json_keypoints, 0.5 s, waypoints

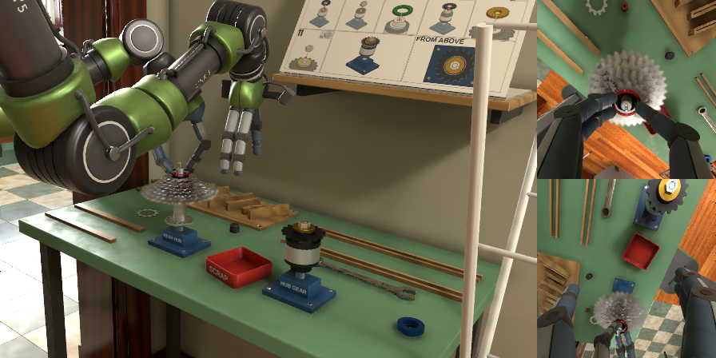R 584 12 200, 0 0 -100, -79 -61 0, 126, tips 0 -75 146, 12 74 147, -12 74 147. L 522 142 162, 0 0 -100, 85 -53 0, 24, tips 0 20 145, 12 -21 146, -12 -21 146. Base. Camera 50 -757 435, 58 76 -28, 80 -60 5
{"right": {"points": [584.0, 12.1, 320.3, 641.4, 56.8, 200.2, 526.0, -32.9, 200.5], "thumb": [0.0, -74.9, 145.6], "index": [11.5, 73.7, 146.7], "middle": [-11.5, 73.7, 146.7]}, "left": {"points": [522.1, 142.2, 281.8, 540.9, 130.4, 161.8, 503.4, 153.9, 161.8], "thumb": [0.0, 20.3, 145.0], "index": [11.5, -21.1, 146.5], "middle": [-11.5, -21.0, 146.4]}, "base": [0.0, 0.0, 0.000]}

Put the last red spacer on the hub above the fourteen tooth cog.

{"right": {"points": [583.6, 12.0, 320.3, 641.0, 56.7, 200.1, 525.6, -33.0, 200.5], "index": [11.5, 73.6, 146.8], "middle": [-11.5, 73.6, 146.8]}, "left": {"points": [521.9, 141.9, 276.4, 534.8, 134.0, 156.5, 509.9, 149.5, 156.4], "thumb": [0.0, 14.6, 143.3], "index": [11.5, -16.0, 145.5], "middle": [-11.5, -17.7, 144.9]}, "base": [0.5, 0.5, 0.000]}
